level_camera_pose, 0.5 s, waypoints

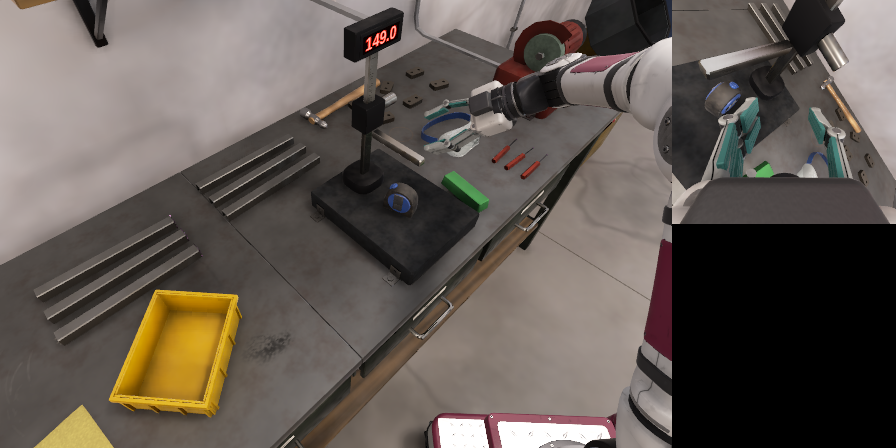R 201 497 658, -70 64 32, -4 -48 88, 64. Camera 662, -1 77 63, 100 1 0
R550624414430564532496452588064

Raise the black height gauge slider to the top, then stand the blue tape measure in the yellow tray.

R552642392434565537541491591064
